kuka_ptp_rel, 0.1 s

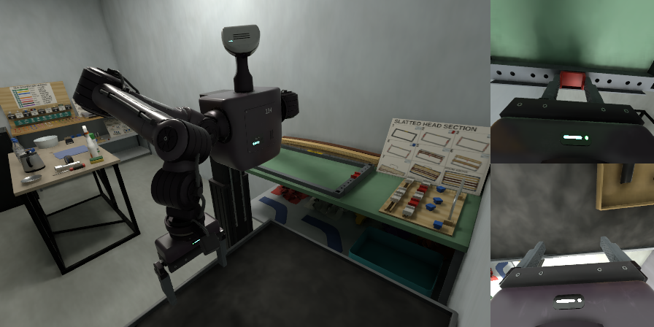R joints -4 123 -6 107 -69 29 111, 385 -475 1043, 0 0 -100, 0 -100 0, 110. L joints 96 140 114 28 72 22 -83, -431 511 845, 0 0 -100, 0 -100 0, 46. Torso joints 733. Base. Camera 732 -625 1441, -69 60 -40, 68 72 -9

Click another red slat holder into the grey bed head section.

L: PTP_REL {A1 0.07, A2 0.26, A3 0.18, A4 -0.47, A5 -0.03, A6 0.27, A7 0.13}
L: GRIP(57.1)
